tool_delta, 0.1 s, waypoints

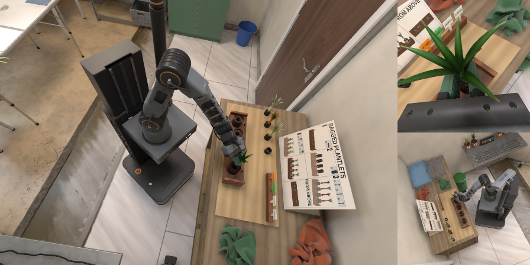R 279 782 281, 51 54 -67, -80 1 -60, 17. Base. Camera 965, 10 88 47, 99 -11 0

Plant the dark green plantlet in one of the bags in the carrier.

R487500508500500500491 B500500500
